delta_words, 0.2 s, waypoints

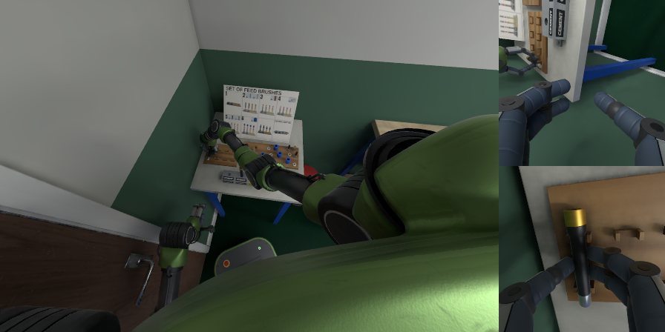R -234 816 572, -12 99 1, 98 12 -12, 12, tips 0 -16 145, 12 13 147, -12 13 147. L -207 731 191, 5 66 75, -4 75 -66, 26, tips 0 22 145, 12 -21 147, -12 -21 147. Base. Head -22 60. Camera 845, 0 87 50, 100 0 0

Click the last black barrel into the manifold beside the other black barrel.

R left 1 up 3 close 12t500533481i500476487m500475487 L right 0 open 1t500500500i500500500m500500500 B500500500 E501499
